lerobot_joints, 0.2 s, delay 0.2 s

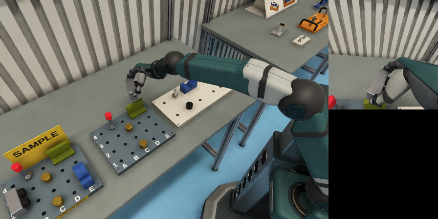R joints 107 31 73 28 48, -123 -705 152, 33 -45 -83, -81 -59 0, 74, tips 15 4 125, 23 93 126, 6 93 125. Torso joints 474. Base. Camera 423 -403 733, -62 -19 -76, -31 95 1
{"j1.pos": 107.3, "j2.pos": 31.3, "j3.pos": 72.9, "j4.pos": 27.7, "j5.pos": 48.0, "grip.pos": 77, "thumb_x.pos": 15.0, "thumb_y.pos": 3.8, "thumb_z.pos": 124.8, "index_x.pos": 23.2, "index_y.pos": 93.0, "index_z.pos": 125.5, "middle_x.pos": 5.6, "middle_y.pos": 93.0, "middle_z.pos": 125.5, "t1.pos": 473.6, "forward.pos": 0.0, "left.pos": 0.0, "turn_left.pos": 0.0}

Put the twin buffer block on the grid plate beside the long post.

{"j1.pos": 107.3, "j2.pos": 31.1, "j3.pos": 73.0, "j4.pos": 27.6, "j5.pos": 48.0, "grip.pos": 62, "thumb_x.pos": 16.5, "thumb_y.pos": 30.8, "thumb_z.pos": 122.8, "index_x.pos": 22.8, "index_y.pos": 80.1, "index_z.pos": 126.0, "middle_x.pos": 5.5, "middle_y.pos": 79.0, "middle_z.pos": 124.5, "t1.pos": 473.7, "forward.pos": -41.2, "left.pos": -2.2, "turn_left.pos": 6.2}
